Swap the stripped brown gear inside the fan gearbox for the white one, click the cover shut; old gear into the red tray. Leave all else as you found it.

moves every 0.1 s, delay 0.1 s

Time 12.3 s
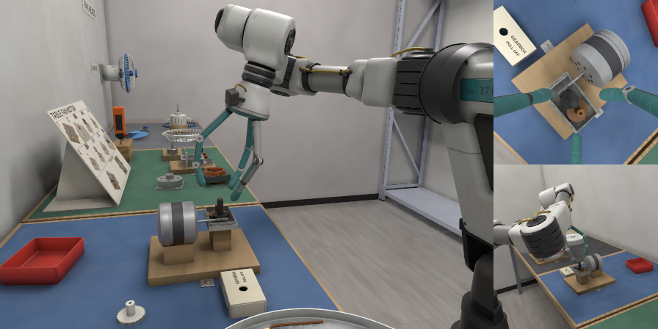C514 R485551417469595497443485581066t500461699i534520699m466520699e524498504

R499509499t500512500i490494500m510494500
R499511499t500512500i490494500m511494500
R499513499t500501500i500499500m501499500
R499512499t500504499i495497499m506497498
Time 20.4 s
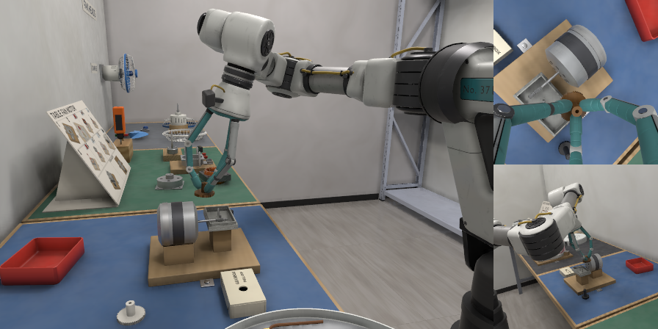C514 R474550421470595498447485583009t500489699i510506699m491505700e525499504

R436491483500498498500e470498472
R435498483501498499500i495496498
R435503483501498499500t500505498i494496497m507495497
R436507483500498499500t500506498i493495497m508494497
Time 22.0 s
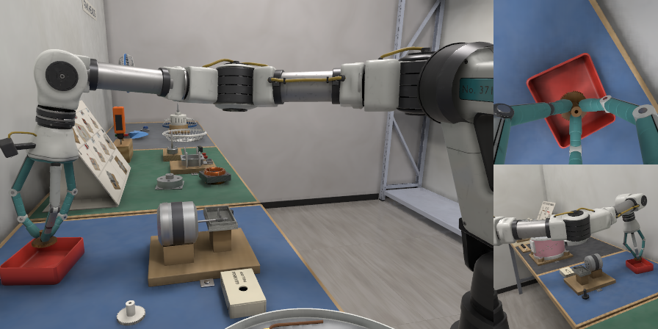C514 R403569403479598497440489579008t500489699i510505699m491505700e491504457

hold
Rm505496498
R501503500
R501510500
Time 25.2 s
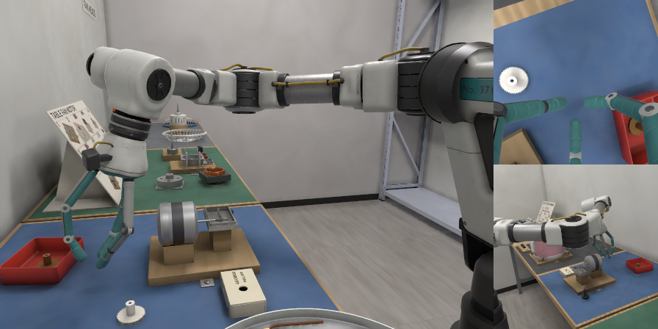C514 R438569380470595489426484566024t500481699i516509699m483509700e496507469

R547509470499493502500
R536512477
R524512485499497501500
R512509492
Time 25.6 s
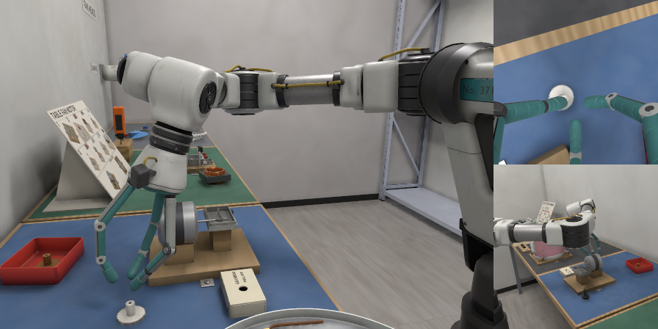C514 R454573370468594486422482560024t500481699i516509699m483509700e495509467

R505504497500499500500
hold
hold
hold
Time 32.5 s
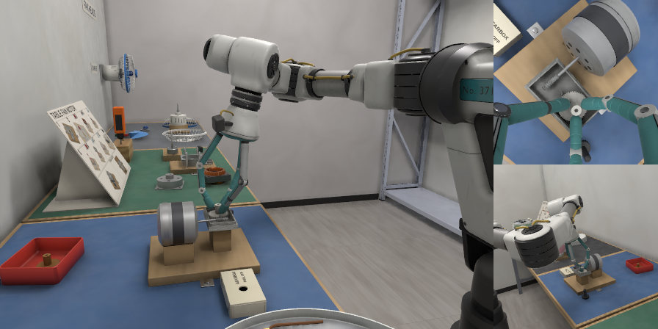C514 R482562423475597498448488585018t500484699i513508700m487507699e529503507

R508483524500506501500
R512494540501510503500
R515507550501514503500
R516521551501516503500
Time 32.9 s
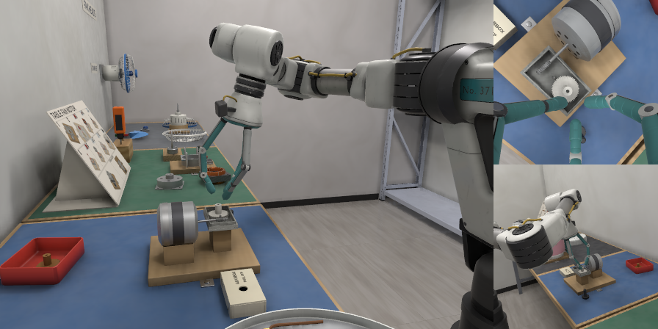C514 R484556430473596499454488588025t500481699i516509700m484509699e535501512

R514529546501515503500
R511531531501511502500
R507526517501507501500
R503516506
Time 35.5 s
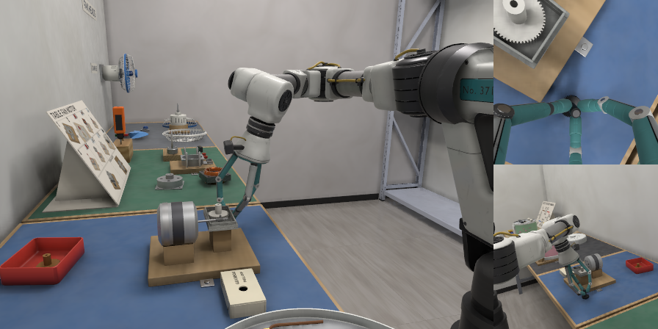C514 R487577449470595507473484595008t500488699i507504699m490505699e554503520

R501490499500499500500
R501481498500498500500
R500466495500496499500i492495497
R499452490500493498500
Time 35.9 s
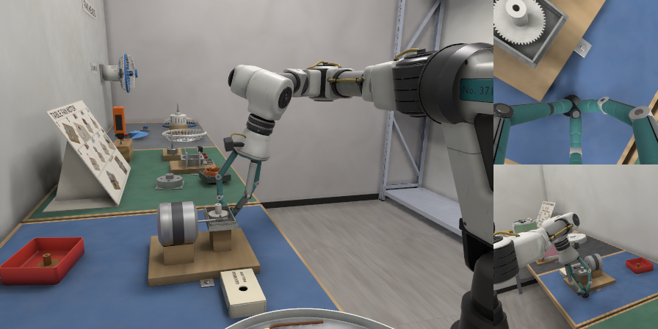C514 R487575449470595507472484595008t500488699i507504700m490506699e555503520

R498444480500490497500
R497443469500487496500e468490489
R496451456500485496500
R494461447500485496500
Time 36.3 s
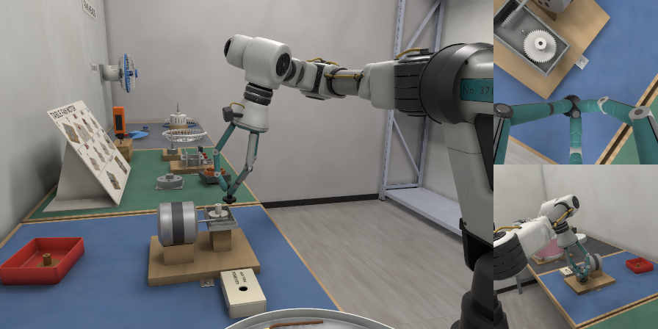C514 R487558443472596503461486591008t500488699i507504700m490506699e548501518

R494478441500486496500
R494493441500488496500
R496506454500491497500
R498513471
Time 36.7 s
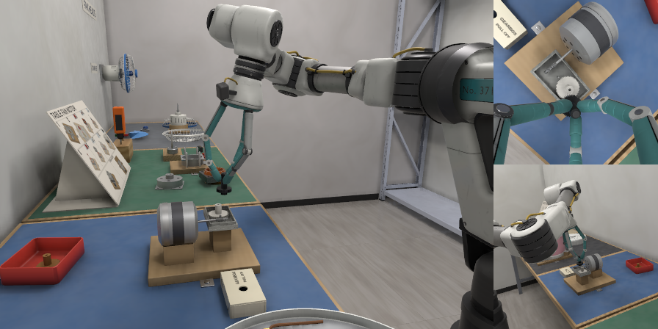C514 R484548424477597499446488583008t500488699i507504700m490506699e527498506

R500511487500497500500
R502505495
hold
Rm508494497
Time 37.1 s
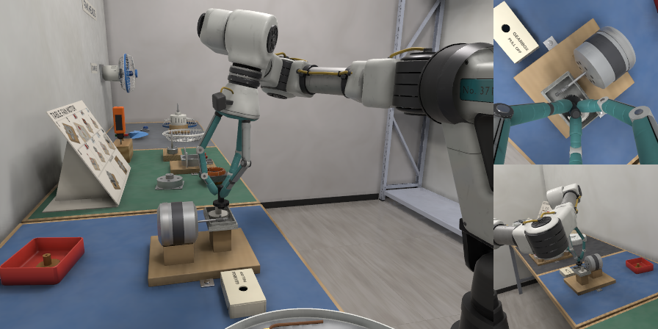C514 R484552417478598498441489580008t500488699i507504700m490506699e521500502

R501499499
hold
R500501499
R500503499
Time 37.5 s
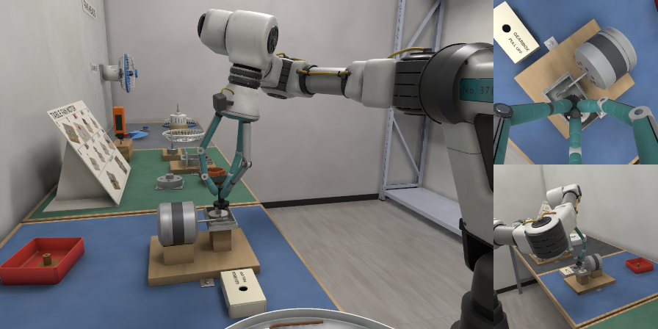C514 R484552416478598498441489580008t500488699i507504699m490505699e521500502

R499505499499500499500
R499506499
R500506499
R501505499
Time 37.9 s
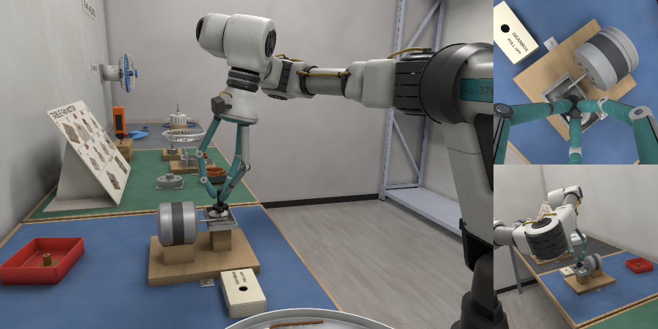C514 R483554416479598497441490580008t500488699i507504699m490505699e521500502

R501505499
R501505499
R501505499
R501505499
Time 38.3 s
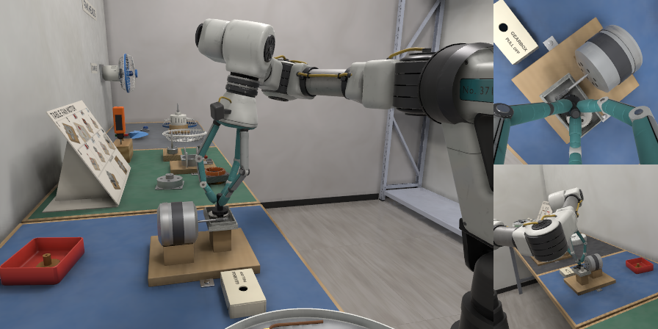C514 R483557416479598497441490580008t500488699i507504699m490505699e522501502

R501505499
R501504499
hold
hold
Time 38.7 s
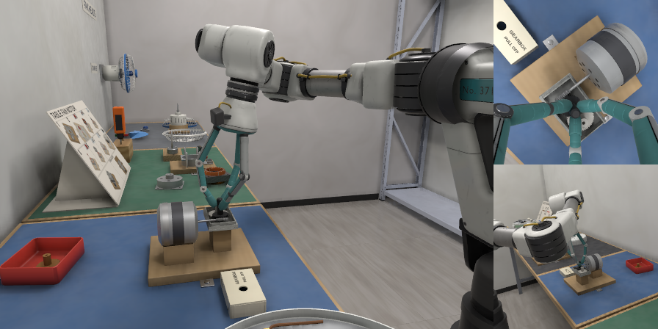C514 R483559416479598497441490580008t500488699i507504699m490505699e522502502

R501499499t500505499i494495497m507496497
R501498499t500502500i498498499m503498499
Rt500499500i500501500m499500500
Ri501501500m499501500
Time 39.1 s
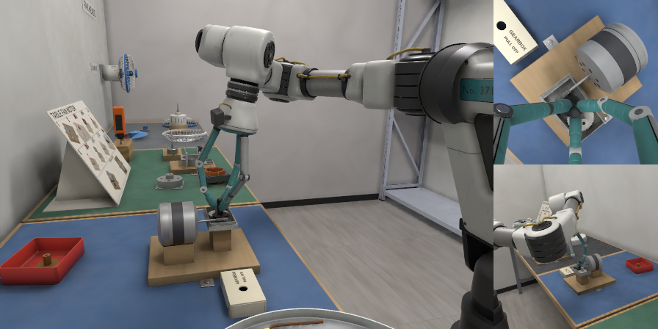C514 R483559416479598497441490580008t500488699i508504699m490505699e522502502

R501497499t500498499i501501500m498501500
R502495499t500498500i502501500m498501500
R502487499501499500500t500496500i504502500m496502500
R502479497501497500500t500490501i511507500m492505500
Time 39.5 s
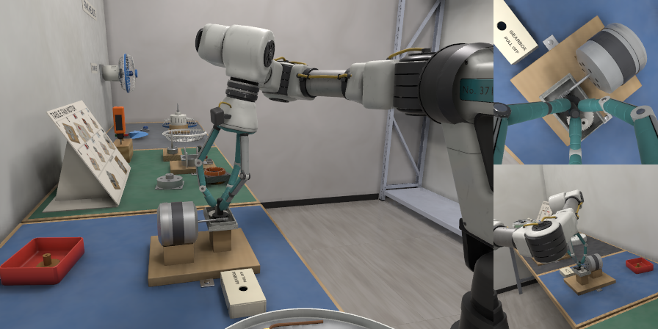C514 R483558416479598497441490580013t500486699i509505700m488507699e522502502

R503473491502490500500t500485501i515509500m488507500e495488496
R506474485503484501500t500482500i517510500m486509500
R507480479503479501500t500482500i516509500m485509500
R509490475504478501500t500484500i515508500m486509500
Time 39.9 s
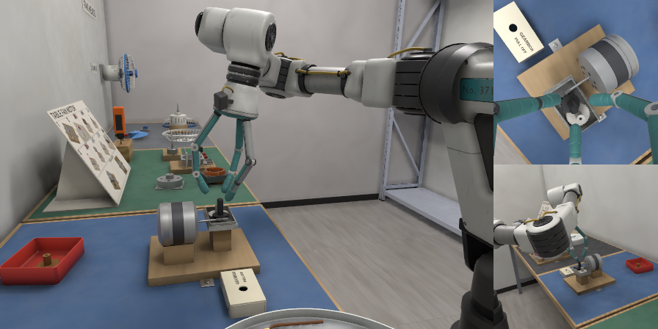C514 R484550414479598497434488574046t500469700i525515700m475514700e519498500

R509497475504477500500t500491500
R509502475504477501500t500497500m495503500
R508504477503477501500
R508506478503477501500
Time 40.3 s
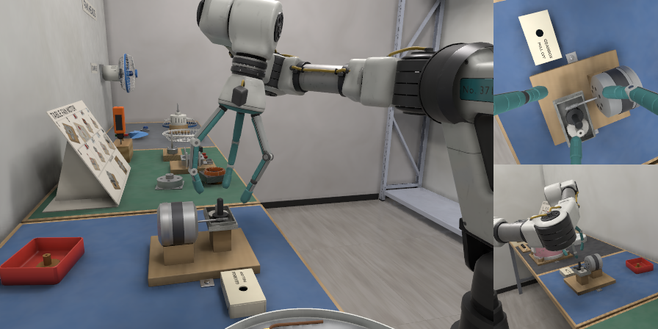C514 R486549406479598496416485552077t500454699i539522700m462523700e513497494

R507507479503477500500
R507508480504477500500
R507509480503477501500
R507509481503476501500
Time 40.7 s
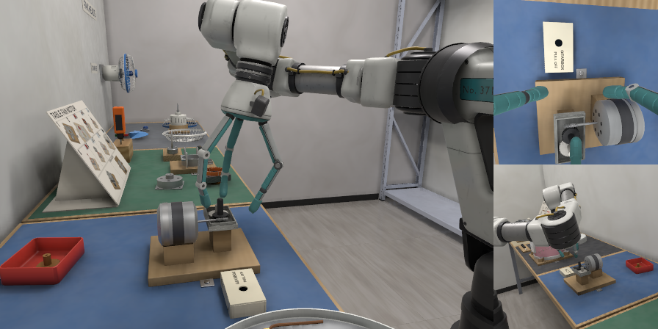C514 R489551399480598494405483526078t500454699i539522700m461523700e509498489

R507510481503476501500
R507510481504476501500e492503490
R507511481504477501500e492502489
R506511481504477501500
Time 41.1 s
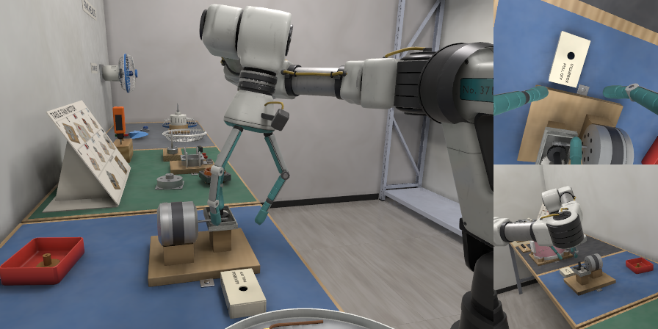C514 R491556391481598492402481494078t500454699i539522700m461523700e504500483

R506512482503477501500
R506513481503477501500
R507514482503477501500
R507515481503477501500
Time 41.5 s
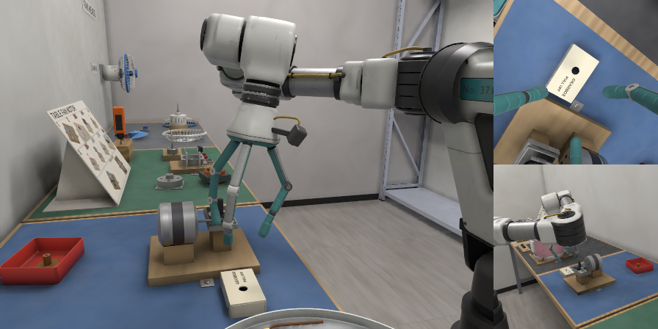C514 R492560386482598491407481469078t500454699i539522700m461523700e501501479

R507518480503478501500
R507521480503478500500
R506522483503481500500
R505521488503485500500
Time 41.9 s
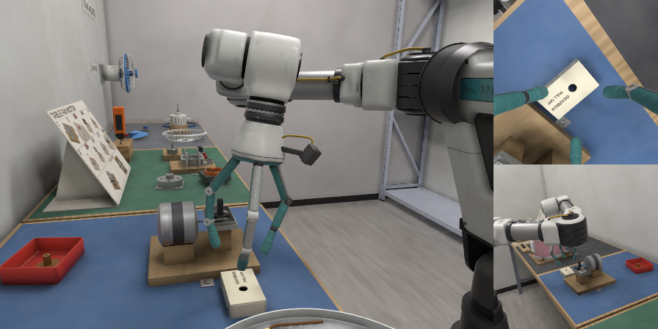C514 R495566379484598491419482444078t500454699i539522700m461523700e498504473

R503514493502491501500
hold
hold
hold
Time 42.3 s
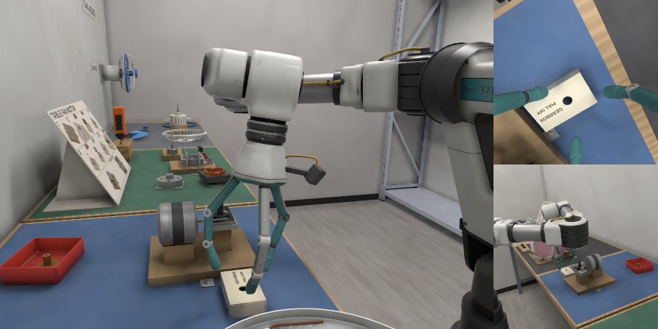C514 R496572376485598491427483433078t500454699i539522700m461523700e496507470

R500504499502500495500
R499510498505499490500
R498517498507500488500
R498521498507500489500
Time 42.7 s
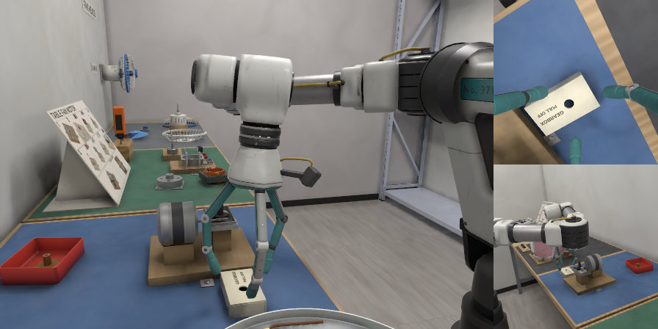C514 R496574376492600495427490432078t500454699i539522700m461523700e496508468

R500521498
R501518499502500497500
R502511499
hold
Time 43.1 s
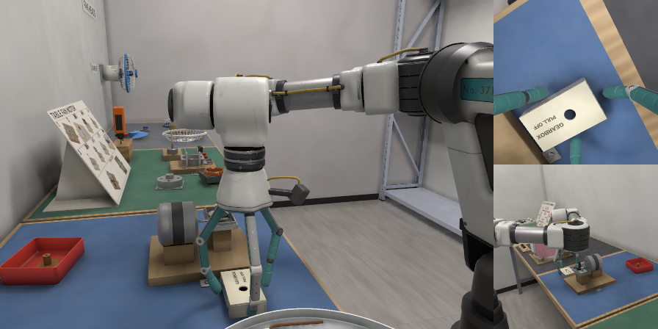C514 R496582376500600500427500432078t500454699i539522700m461523700e495512465

R501501499
hold
hold
Rt500503500i497499500m502498500
Rt500505500i495498500m504497500
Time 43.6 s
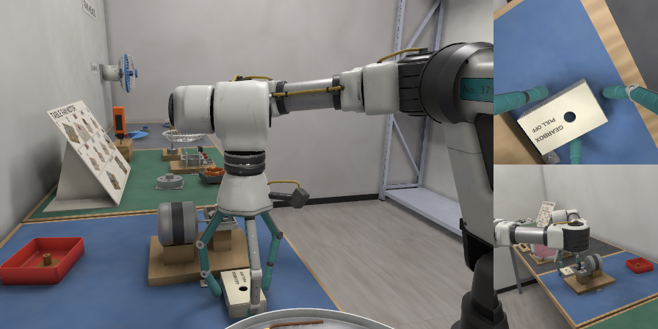C514 R496582376500600500427500432078t500454699i539522700m461523700e495513465

Rt500505500
Rt500505500i496497500m505498500
Rt500505500i496497500m505498500
Rt500505500i495497500m505498500
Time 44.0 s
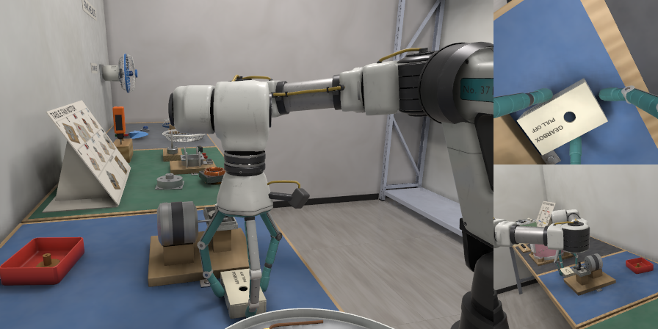C514 R496582376500600499427500432065t500461700i534520700m466520700e495513465

Rt500500499i495497500m500499500
Rt500499500i495497500
Rt500505500i495497499m506496499
Rt500518497i483491495m521489495
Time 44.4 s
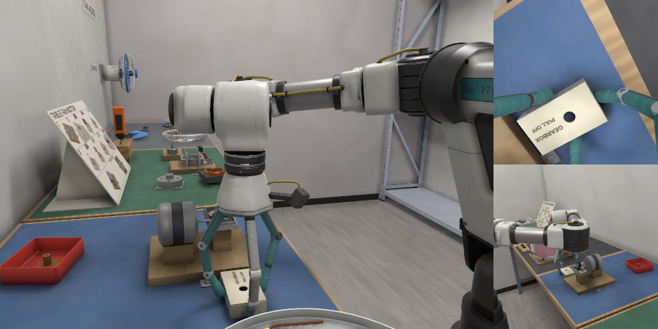C514 R496582376500600499427500432061t500461699i529516700m466519700e495513465

Rt500528493i472484490m533481490
Rt500529491i467481487m536477487
R501497500t500527492i468481488
R501490500t500526493m535475487
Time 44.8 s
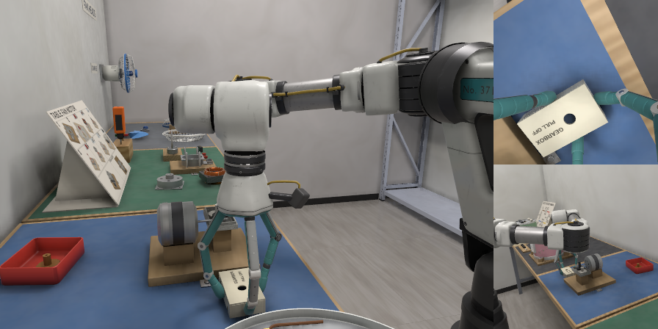C514 R496582376500600499427500432055t500466698i526516699m469521699e495513465

R501480500
R500465503m535474487
R498453508
R496446517
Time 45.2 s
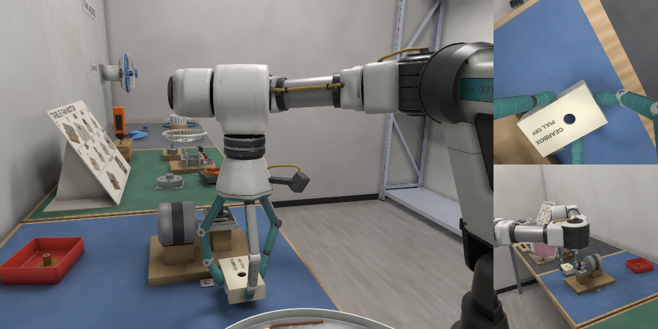C514 R495575377500600499427499432055t500466698i526516699m469521699e495510465

R493444526e510472523
R490448536501500501500e516472533
R488454542
R487463549
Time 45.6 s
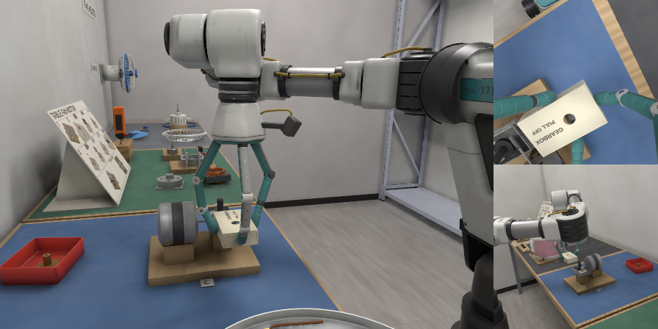C514 R492556387499600500427499432055t500466698i526516699m469520699e497501472

R485471553
R484483555m534473486
R486493552501500501500
R490505539
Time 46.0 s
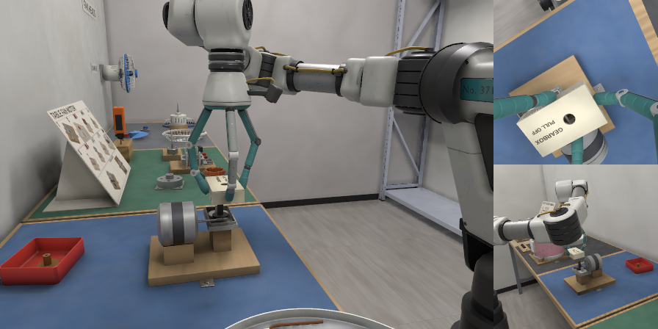C514 R487547405499600499427499432055t500466698i526516699m469520699e507497487

R494510524
R498509510
hold
R501501499
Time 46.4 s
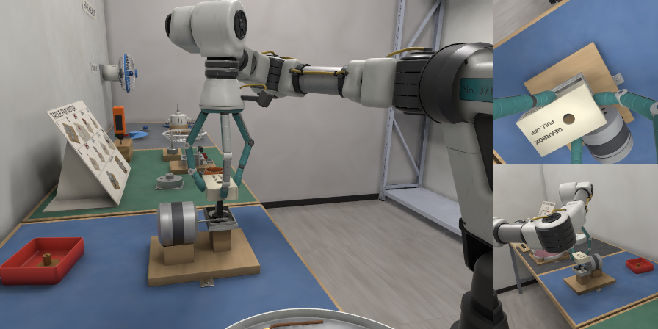C514 R484550414498600500427499432055t500466698i526516699m469520699e514499495

hold
hold
R501502498
R501505498
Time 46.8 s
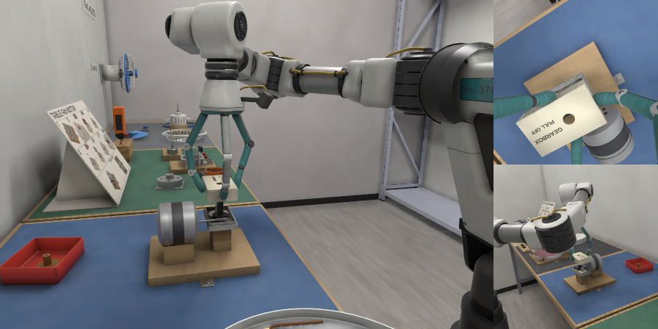C514 R484551414498600500427499432055t500466698i526516699m469520699e514499495

R501509498
R501511499t499527493i470482489m534473486
R501513499
R501514500
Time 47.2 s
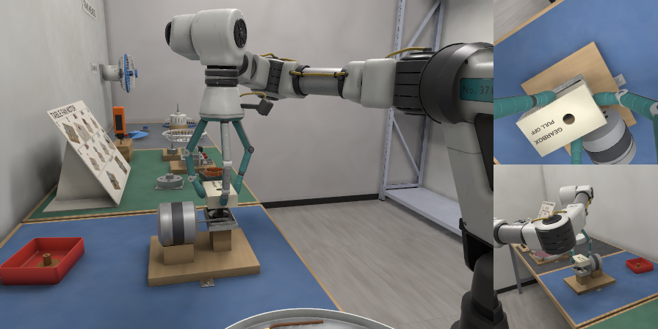C514 R484554414498600500427499432055t500466698i526516699m469519699e514500495

R501513499
R501511499
R501508499t499526494i472482490m534474487
R501506499
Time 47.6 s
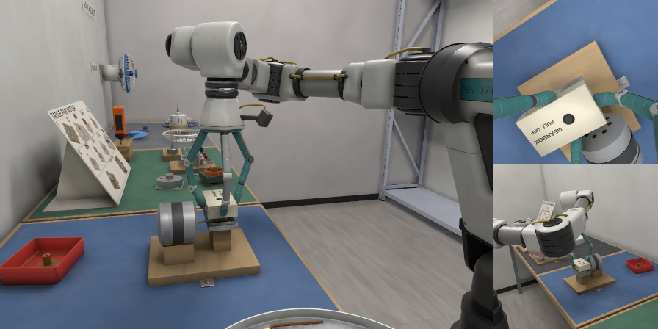C514 R484559414498600500427499432055t500466698i525516699m468519699e514503496

hold
Rt499528493m535473486
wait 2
R501500499499501500500t499527493i472483490
R501501499
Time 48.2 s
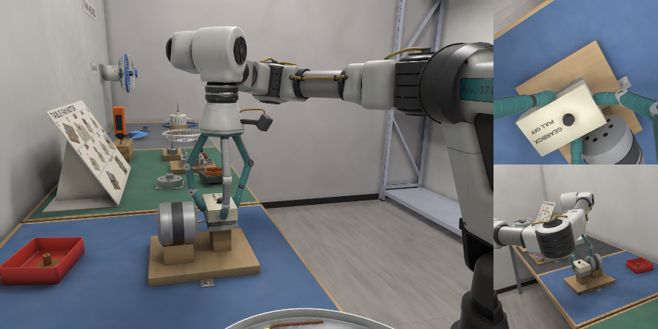C514 R484560414498600500427499432055t500465698i526516699m469519699e515503496

R502502499
R502503499
R501504499e503499503
R501505499t499527493i473483490
